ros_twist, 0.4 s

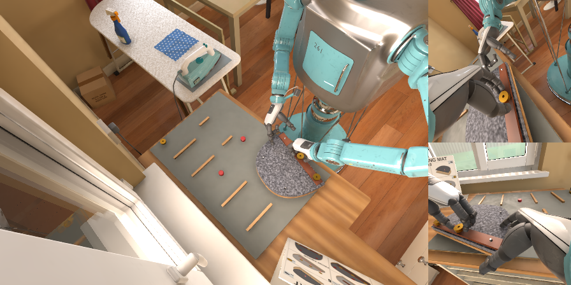R 363 60 55, -1 72 -70, 100 -3 -4, 68, tips 15 -12 123, 16 98 125, 6 44 75. L 371 176 69, 0 1 -100, -21 98 1, 34, tips 15 -22 124, 24 -71 125, 7 -72 126. Base. Camera 795 418 1043, -17 -45 -88, -83 55 -12

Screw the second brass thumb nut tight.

right_twist: {linear: {x: 0.000, y: 0.000, z: 0.000}, angular: {x: 0.00, y: 0.00, z: 0.00}}
right_gripper: {position: 0.065}
right_thumb: {thumb_x: 0.000, thumb_y: 0.000, thumb_z: 0.000}
right_index: {index_x: 0.000, index_y: -0.006, index_z: 0.002}
right_middle: {middle_x: 0.000, middle_y: 0.000, middle_z: 0.000}
left_twist: {linear: {x: 0.001, y: -0.001, z: 0.000}, angular: {x: 0.01, y: 0.00, z: 0.99}}
left_gripper: {position: 0.034}
left_thumb: {thumb_x: 0.000, thumb_y: 0.000, thumb_z: 0.000}
left_index: {index_x: 0.000, index_y: 0.000, index_z: 0.000}
left_middle: {middle_x: 0.000, middle_y: 0.000, middle_z: 0.000}
cmd_vel: {linear: {x: 0.000, y: 0.000}, angular: {z: 0.000}}
